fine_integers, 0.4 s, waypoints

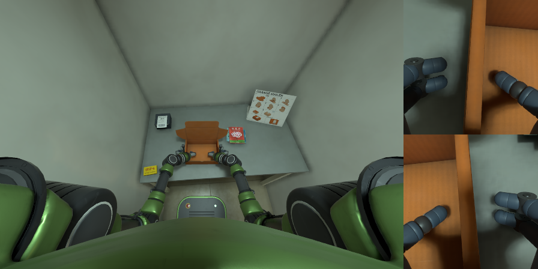R 491 -120 799, 62 -1 -79, -1 -100 1, 52, tips 0 -35 133, 12 34 133, -12 34 134. L 491 115 799, 61 0 -79, 0 -100 0, 52, tips 0 35 133, 12 -34 134, -12 -34 134. Base. Head 0 60. Camera 99 0 1744, 50 0 -87, 0 -100 0
49052,-12047,79909,29621,-52,10261,5209,0,-3534,13261,1151,3367,13344,-1151,3402,13379,49088,11522,79863,-29718,37,-10155,5225,0,3539,13294,1152,-3406,13374,-1151,-3386,13361,0,0,0,-14,10468

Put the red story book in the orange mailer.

46220,-11981,89114,31035,-109,4522,5287,0,-3548,13259,1151,3399,13351,-1151,3501,13378,46274,11619,89053,-31085,14,-4443,5298,0,3564,13299,1152,-3438,13381,-1151,-3418,13369,2,4,3,-19,10466
